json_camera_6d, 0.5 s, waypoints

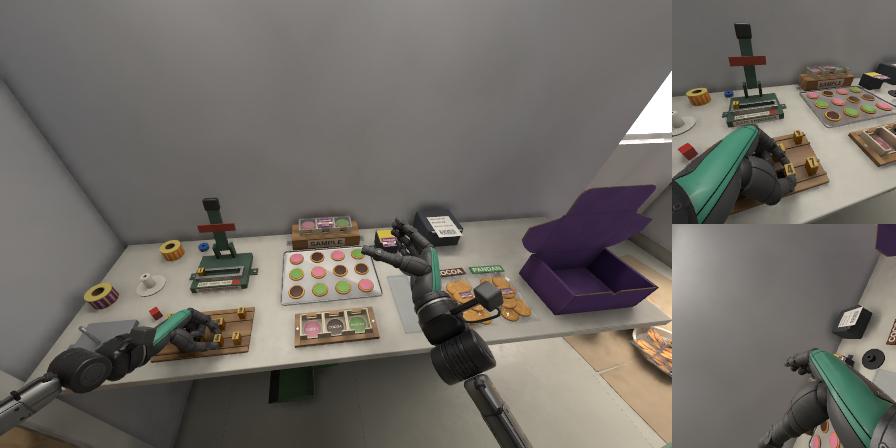R 93 23 480, -75 -54 38, 63 -42 66, 96, tips 15 -12 123, 21 106 124, 4 106 125, -13 107 122, -28 104 102. L -273 255 569, 59 57 58, 14 63 -76, 5, tips 15 -31 124, 16 -60 125, 6 -43 73, -10 -40 65, -21 -39 58. Base. Camera 594, 1 -78 -63
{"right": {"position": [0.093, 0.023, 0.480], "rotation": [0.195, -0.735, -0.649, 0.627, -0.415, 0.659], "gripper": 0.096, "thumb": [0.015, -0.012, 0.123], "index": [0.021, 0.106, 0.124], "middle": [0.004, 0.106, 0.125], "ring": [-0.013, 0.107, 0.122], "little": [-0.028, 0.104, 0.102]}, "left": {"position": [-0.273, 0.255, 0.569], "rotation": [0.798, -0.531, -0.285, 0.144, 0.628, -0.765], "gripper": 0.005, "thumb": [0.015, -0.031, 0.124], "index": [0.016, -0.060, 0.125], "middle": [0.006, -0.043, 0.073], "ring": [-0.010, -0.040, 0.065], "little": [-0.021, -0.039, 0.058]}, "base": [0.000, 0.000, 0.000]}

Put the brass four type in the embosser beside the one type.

{"right": {"position": [0.093, 0.024, 0.480], "rotation": [0.195, -0.735, -0.649, 0.627, -0.415, 0.659], "gripper": 0.096, "thumb": [0.015, -0.012, 0.123], "index": [0.021, 0.106, 0.124], "middle": [0.004, 0.106, 0.125], "ring": [-0.013, 0.107, 0.122], "little": [-0.028, 0.104, 0.102]}, "left": {"position": [-0.277, 0.215, 0.551], "rotation": [0.798, -0.531, -0.286, 0.144, 0.628, -0.765], "gripper": 0.000, "thumb": [0.016, -0.048, 0.119], "index": [0.018, -0.047, 0.120], "middle": [0.006, -0.044, 0.067], "ring": [-0.010, -0.040, 0.059], "little": [-0.021, -0.039, 0.054]}, "base": [0.000, 0.000, 0.000]}
